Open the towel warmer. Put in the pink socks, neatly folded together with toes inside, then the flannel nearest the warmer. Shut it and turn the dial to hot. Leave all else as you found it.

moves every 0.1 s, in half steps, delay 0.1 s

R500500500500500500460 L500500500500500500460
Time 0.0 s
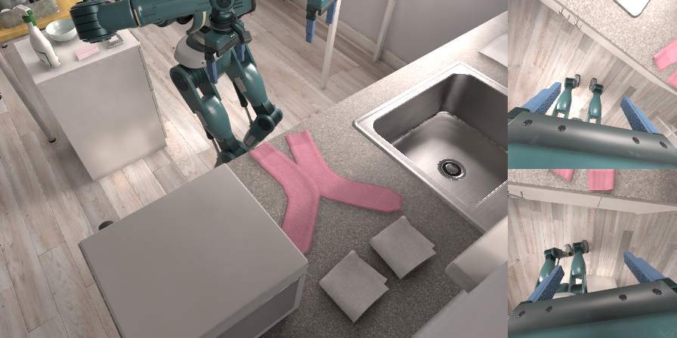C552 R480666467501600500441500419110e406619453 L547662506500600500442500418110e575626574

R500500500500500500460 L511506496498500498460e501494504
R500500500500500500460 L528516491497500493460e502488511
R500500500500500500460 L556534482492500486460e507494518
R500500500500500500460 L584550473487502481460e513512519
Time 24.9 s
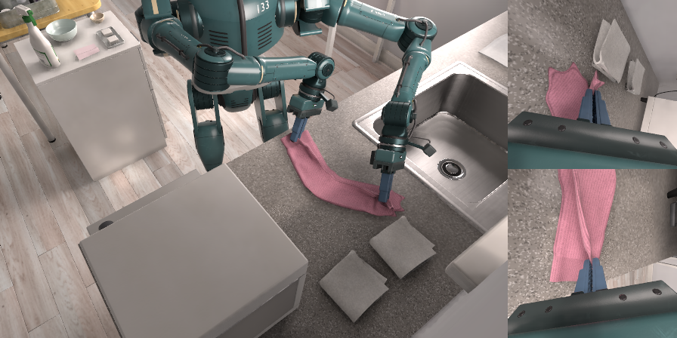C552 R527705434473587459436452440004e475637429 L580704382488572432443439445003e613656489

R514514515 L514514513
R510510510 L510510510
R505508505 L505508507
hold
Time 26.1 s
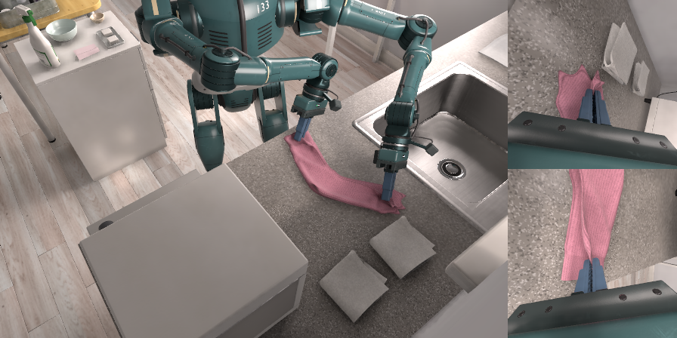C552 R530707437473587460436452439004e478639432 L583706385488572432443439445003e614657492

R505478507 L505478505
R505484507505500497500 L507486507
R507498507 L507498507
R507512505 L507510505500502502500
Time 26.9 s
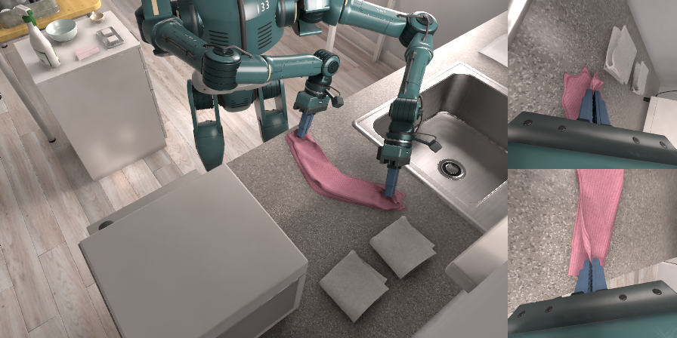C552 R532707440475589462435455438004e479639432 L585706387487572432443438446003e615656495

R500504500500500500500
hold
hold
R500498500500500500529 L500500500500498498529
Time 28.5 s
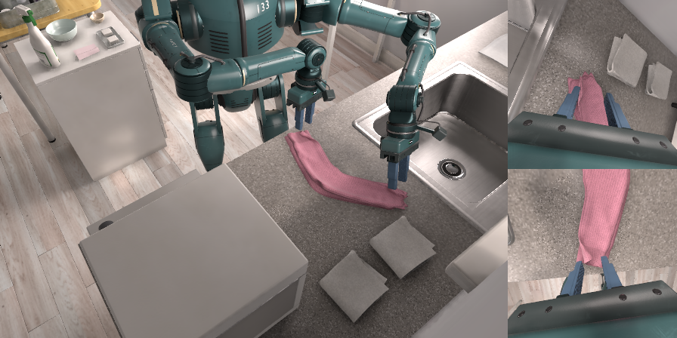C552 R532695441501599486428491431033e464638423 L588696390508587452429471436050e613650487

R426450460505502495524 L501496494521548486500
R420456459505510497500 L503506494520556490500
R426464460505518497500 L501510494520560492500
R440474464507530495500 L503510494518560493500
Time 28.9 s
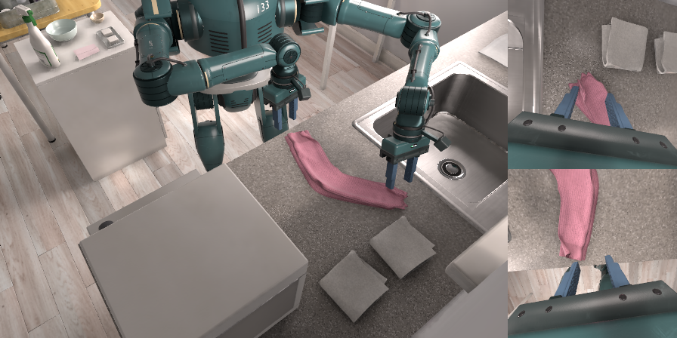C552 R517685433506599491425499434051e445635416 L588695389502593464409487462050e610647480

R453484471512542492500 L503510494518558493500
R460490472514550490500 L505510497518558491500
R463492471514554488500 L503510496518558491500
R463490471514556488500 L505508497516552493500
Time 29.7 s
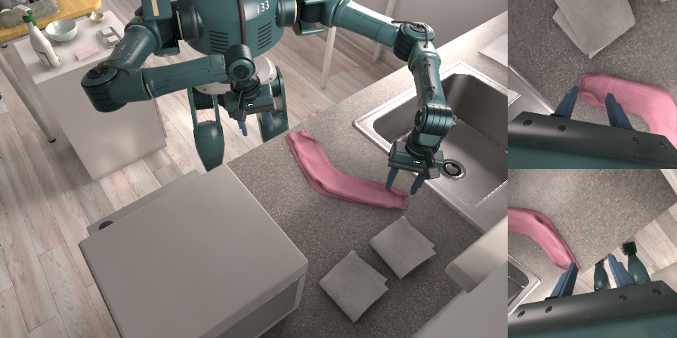C552 R499680420519598501402519500057e416638416 L589698387493599488404496528050e602647469

R465490469514554488500
R463490469514556488500
R463490469514556488500
R465490471514552488500e449500521
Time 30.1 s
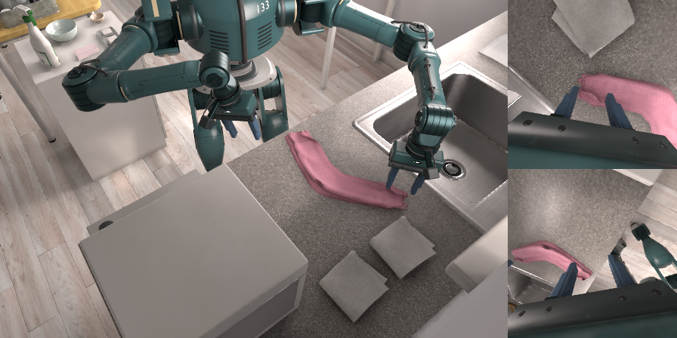C552 R491678414529596502412525541057e404640419 L589698387493599488404496528050e602647468

R468492474512546490500
R475492479510536492500
R485496485507524495500
R493498493502512498500
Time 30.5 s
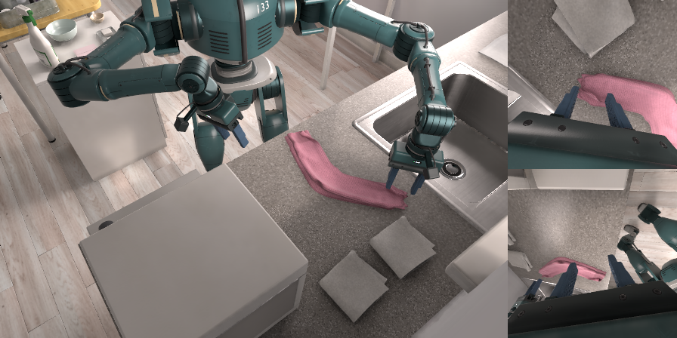C552 R485676409536593500431526567057e394640423 L589698387493599488404497528050e602647468

R498500498500504500500
hold
hold
R507504505498492500493
R518510512496482497500
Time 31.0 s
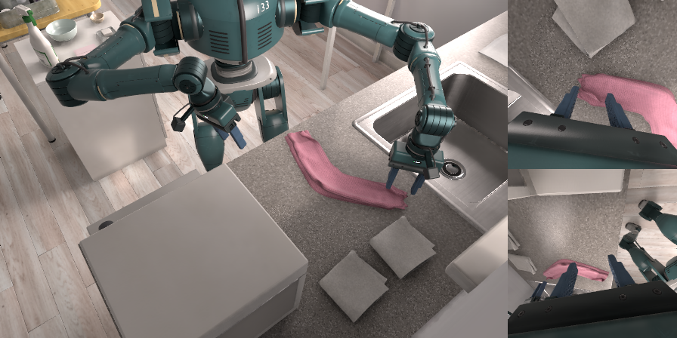C552 R485676408536593499433526570057e393640423 L589698387493599488404497528050e602647468

R533520520493468497500
R545526529487456493493
R556532537485446493500
R560536540483442493493
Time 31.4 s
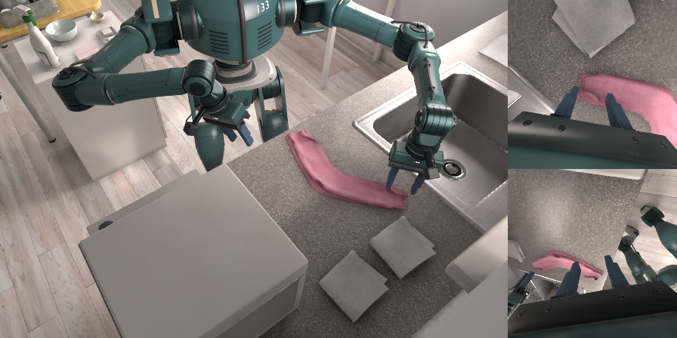C552 R491680412538592502421531552042e397643421 L589698387493599488404497528050e602647468

R560536538485442493500
R556534537485444491493
R556534537485444491500e549520487
R556534537485444493493e551516487
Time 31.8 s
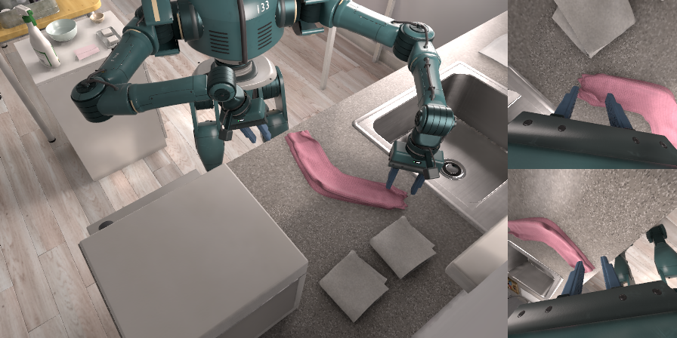C552 R504687420541591508409540512028e407648417 L589698387493599488404497528050e602647468

R558534539483442493500
R558536539483442491493
R556534537485444491500
R549530532487450493495
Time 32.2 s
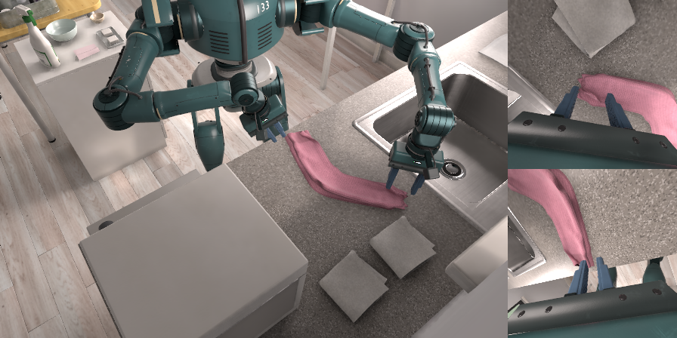C552 R516695428541590515415543469014e419653415 L590698387493599488404497528050e602647468

R536522525489462496500
R523514517493476497497
R511508508496490497500
hold
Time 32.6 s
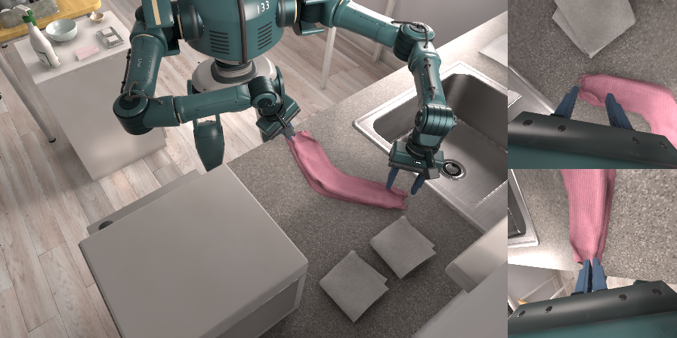C552 R524700433539590519430542443000e428656415 L590698387493599488404497528050e602647468

R500500500500500500500
hold
R500500500
R503508507495502505500
R508516514492506511500
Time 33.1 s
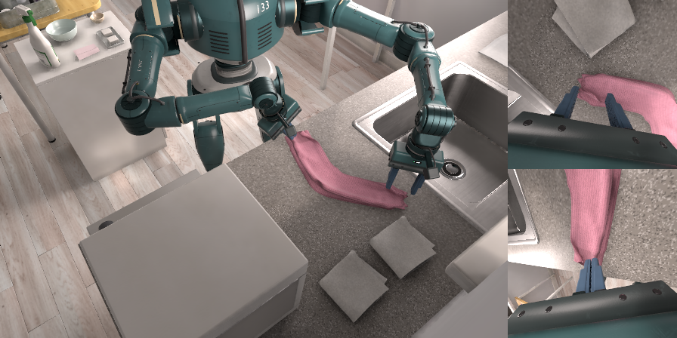C552 R524700434539590519431542442001e429656415 L589698387493599488404497528050e602647468

R512524523487508516500
R513530527484508519500
R512530523487506516500
R508528514492504509500
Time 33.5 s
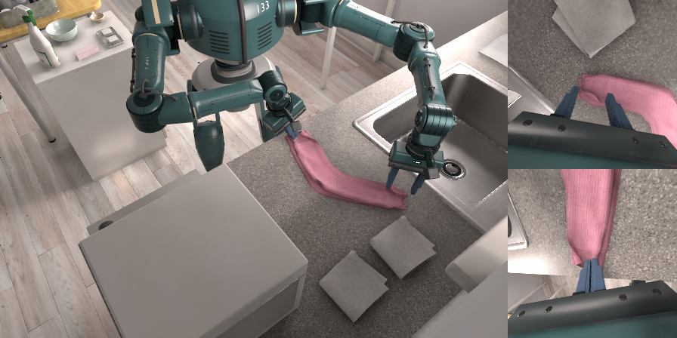C552 R526705438530595510424530442001e437653415 L589698387493599488404497528050e602647468

R503522505497504504500
R502516502500502502500
R505508505499500504500
R511502508495500507540
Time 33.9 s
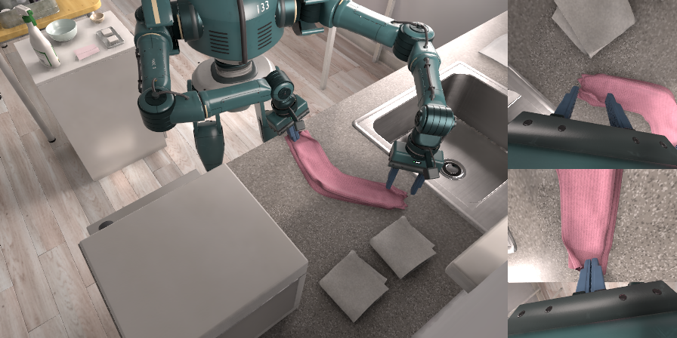C552 R528710440525597505421524443001e442654416 L589698387493599488404497528050e602647468

R514498511492500511540
R514500511489500514540
R514502511486500518536
R513504508486500520500
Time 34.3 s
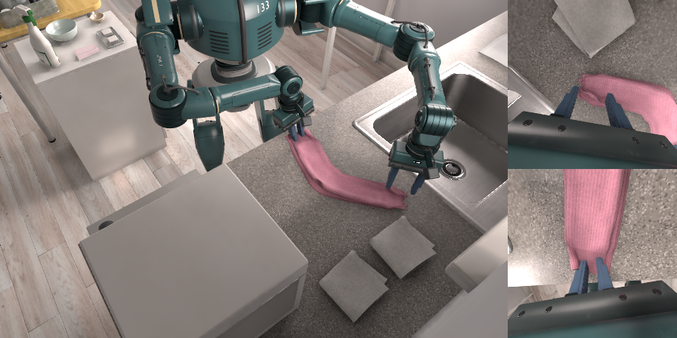C552 R530710442518598500420515442020e450652417 L589698387493599488404497528050e602647468

R509504506489500514500
hold
R500492500
R498480498
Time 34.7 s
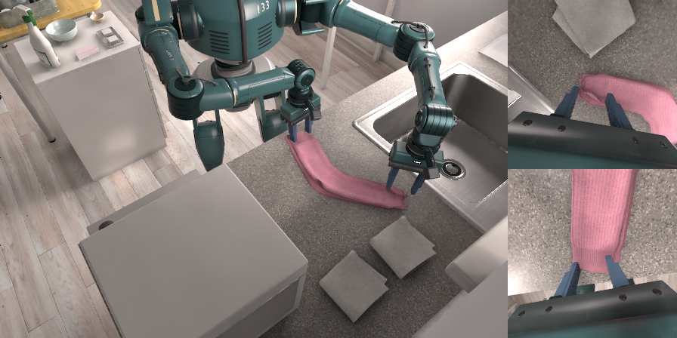C552 R532710443508599493419503442047e458649420 L590698387493599488404497528050e602647468

R496464497
R491450492
R477440483
R461434470500500502500
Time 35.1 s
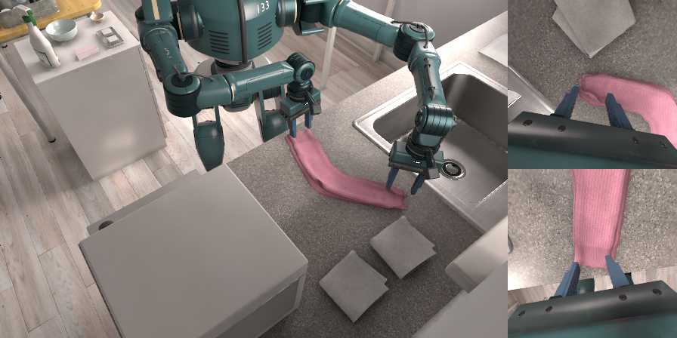C552 R531703443509599493419503442047e457645419 L589698387493599488404497528050e602647468

R447428459
R439428456502504500509
R439442456505516497500
R445458459507530493500
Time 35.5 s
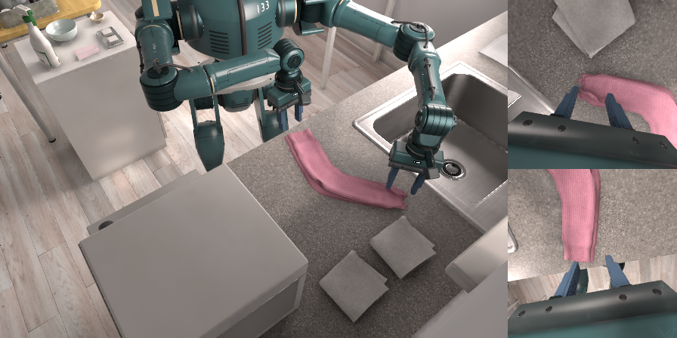C552 R521688435508599494418503442048e445638416 L590698387493599488404497528050e602647469

R452474464512542492500
R457486468514548492500
R459492470514550490500
R459492470514550490500
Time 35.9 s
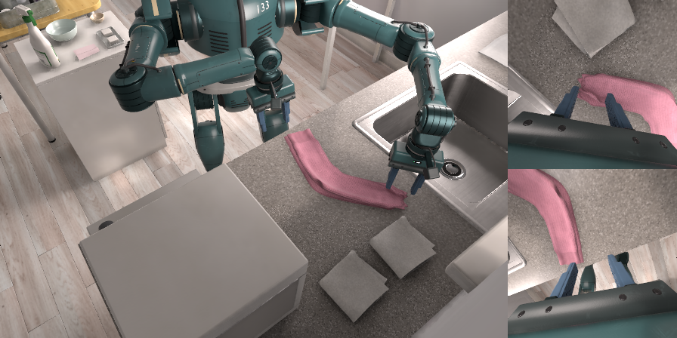C552 R510682427513599498406512468056e430637415 L589698387493599488404497528050e602647469

R457490469514552490500
R455488467514554488500
R454488465514556488500
R454490465514556488500
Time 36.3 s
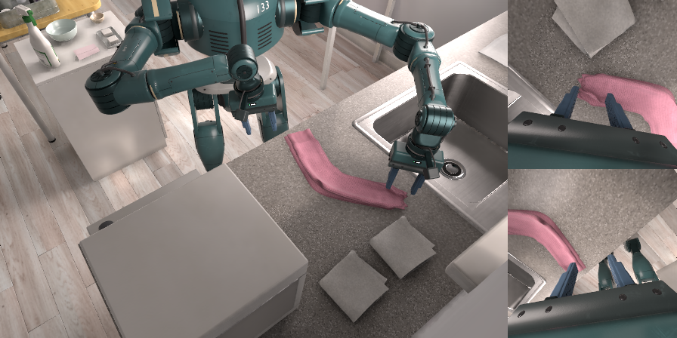C552 R502680421520598502402520501056e416639416 L589698387493599488404497528050e602647469

R457490468514552490500
R459490468514550490500e441500519
R461490468514548490500
R463490471512546490500
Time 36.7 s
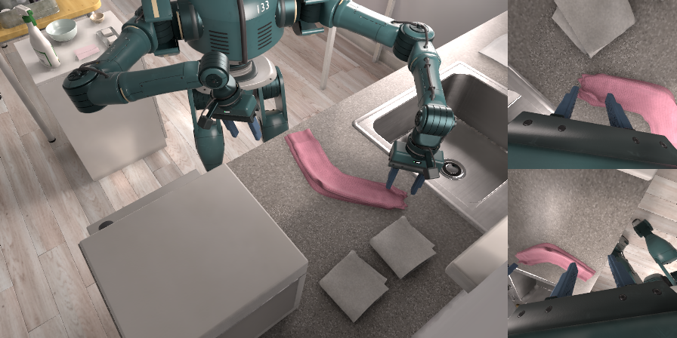C552 R492677413530595502415526546056e402641419 L589698387493599488404496528050e602647469

R470492476510536492500
R479496484507524495500
R491498492504512499500
R498500498
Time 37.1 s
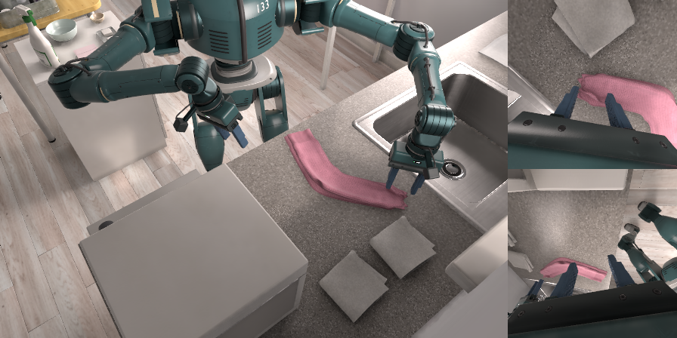C552 R485676408536593500432526568056e394641423 L589698387493599488404497528050e602647468

hold
hold
R500500500 L501514504
L503542515
L506556522500502500500
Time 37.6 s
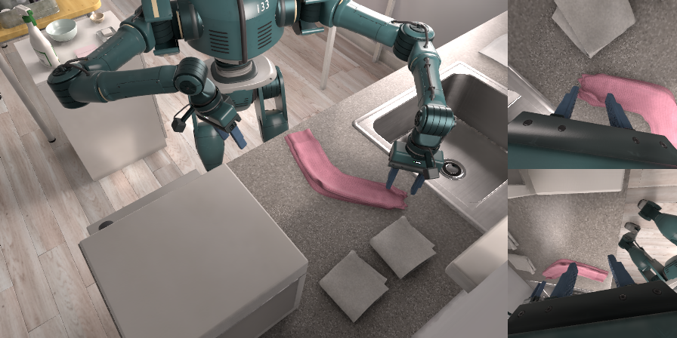C552 R485676408536593501433525570056e394641423 L589699387493599488404497528050e602648469

L505548517
L502532509
L501520504
L502512502
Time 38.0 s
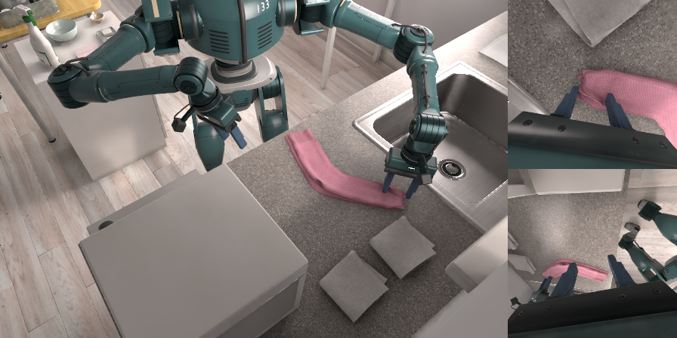C552 R485676408536593500433525569056e394641423 L590709391493599488404497529050e604652472

L502510500
L498510502
L491512502
L487512504500500498493
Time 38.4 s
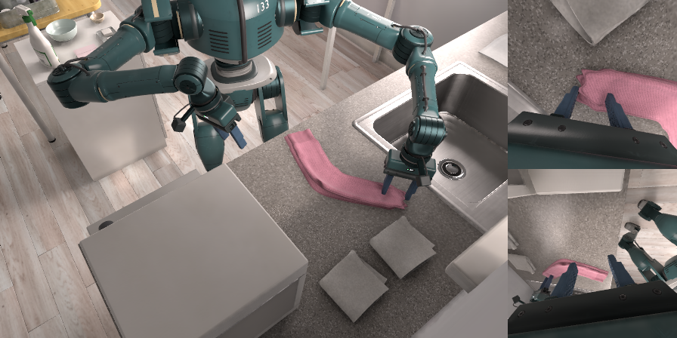C552 R485676408536593500433526569056e394641423 L590710391493599487404497529050e604653472

L485512505
L485512505502500500493
L487512506502500500493
L487512506500500500493
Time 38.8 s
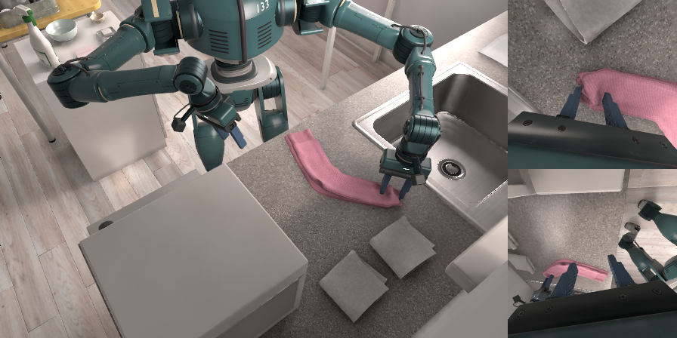C552 R485676408536593500433526569056e394641423 L588710391493599487404497529040e605653472

L493512505500500500493
L498514502502500500493
L500514502502500498493
L502512500500500498493
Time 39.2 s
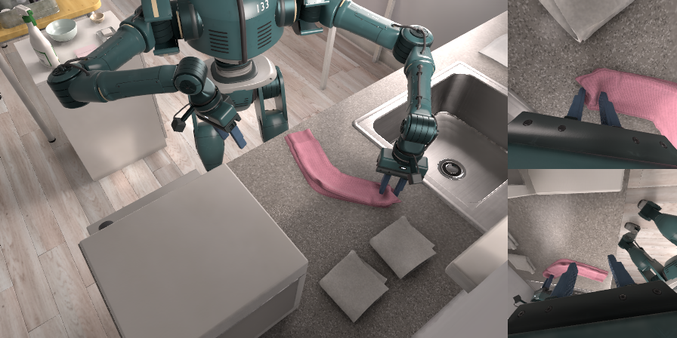C552 R485676408536593500433526569056e394641423 L586710392492599487404496529026e605653473

L504512501500500498493
L504512501500500498493
L504514501500500498494
L504514501502500500496
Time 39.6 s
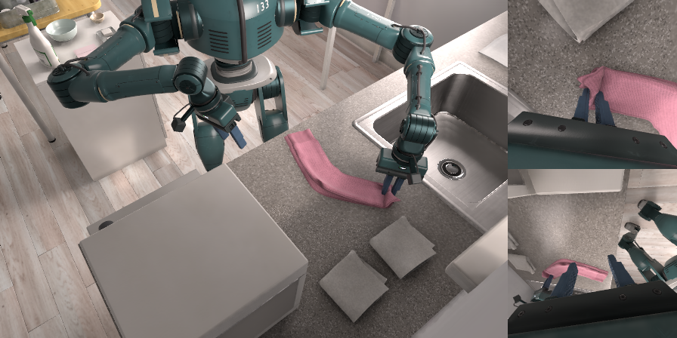C552 R485676408536593500433526569056e394641423 L586710392493599487404497529012e605653473

L504514503502500500497
hold
L504514501500500498497
hold
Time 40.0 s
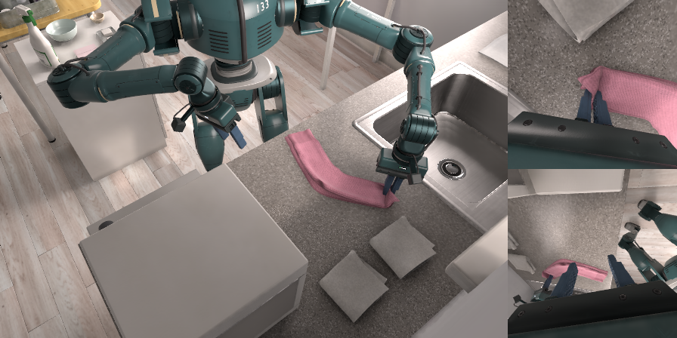C552 R485676408536593500433526569056e394641423 L586710392492599487404496529006e605653473

hold
L502514502502500498504
hold
hold
hold
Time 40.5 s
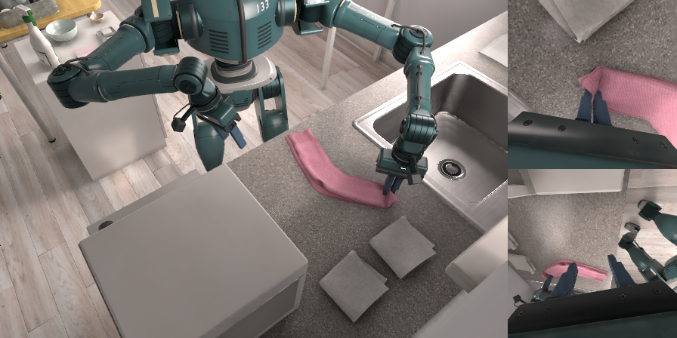C552 R485676408536593500433526569056e394641423 L586710392493599487404497529006e605653472

hold
L498500502500500498500
L495496505499500494500
L487482506498500491500
L481466505496500487500
L473454505495500483500
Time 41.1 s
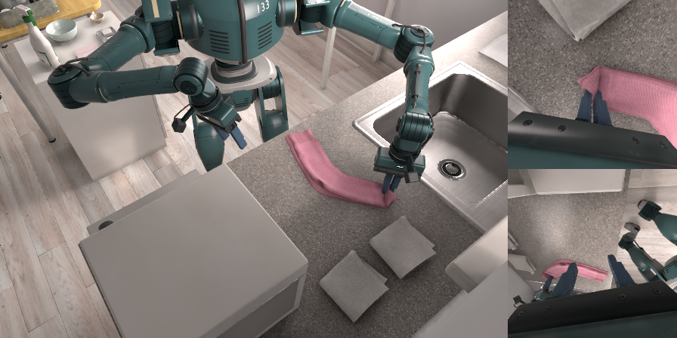C552 R485676408536593501433525569056e394642423 L585709393496599486404501529006e605652473

L466454508495500481500
L459456511494500478500
L453460513493502474500
L450466517489504470500
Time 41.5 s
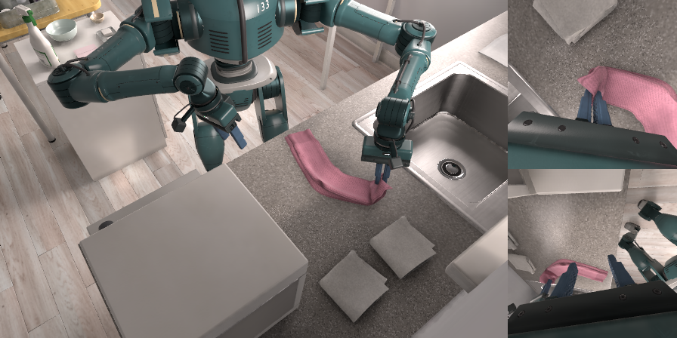C552 R485676408536593500433525569056e394641423 L579700394508598483405513528006e605648472

L447474521488510465500
L451484521488516465500
L455494524489522463500e482484478
L461504525490526466500
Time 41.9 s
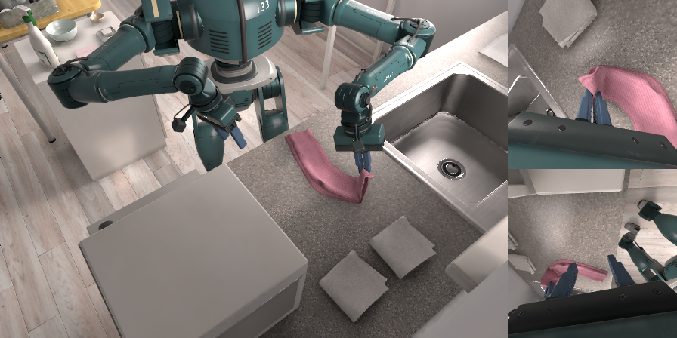C552 R485676408536593501433525569056e394641423 L567693398531591473414539532006e602644468

L463510526490528468500
L465520526487528469500
L467528526484528468500
L471534525483526470500
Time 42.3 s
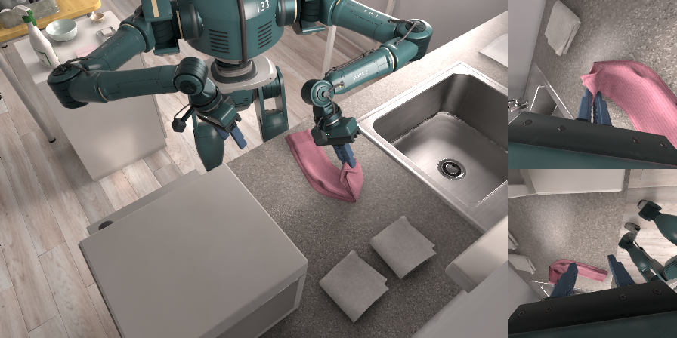C552 R485676408536593501433525569056e394641423 L559695404546578458434561543006e598644464

L475534524484522475500
L482530519487514481500
L488526512490506488500
L492522509494502491500
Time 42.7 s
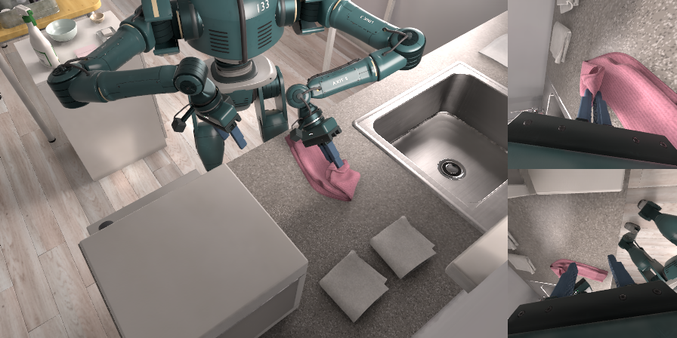C552 R485676408536593501433525569056e394641423 L554702408551565444452576544006e595648461

L493514505495500493525
L497508504
hold
L500500500
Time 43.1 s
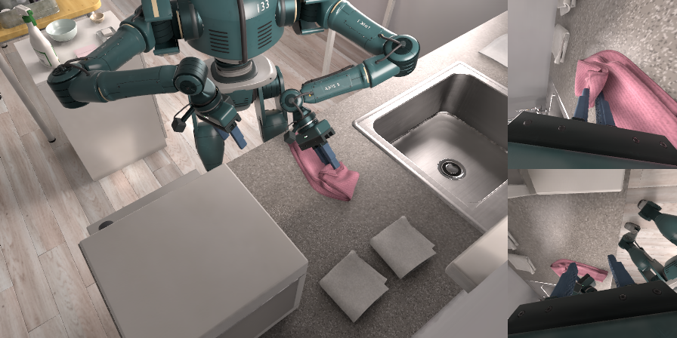C552 R485676408536593500433525569056e394641423 L552706410554559440457581540018e592651458

hold
hold
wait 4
L495494505
L492484509
